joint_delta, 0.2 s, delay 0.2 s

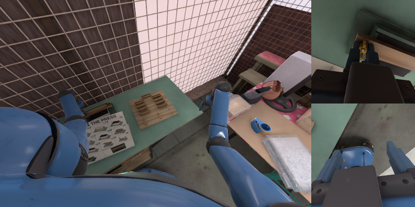R joints 2 33 79 0 -112 -2, 617 -234 202, 0 0 -100, 0 -100 0, 94. L joints 54 43 42 0 -85 3, 421 692 94, -1 0 -100, 84 -54 -1, 17. Torso joints 722. Base. Camera 102 19 879, 57 14 -81, 24 -97 0

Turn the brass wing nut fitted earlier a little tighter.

L500498506499497238483 B500500500
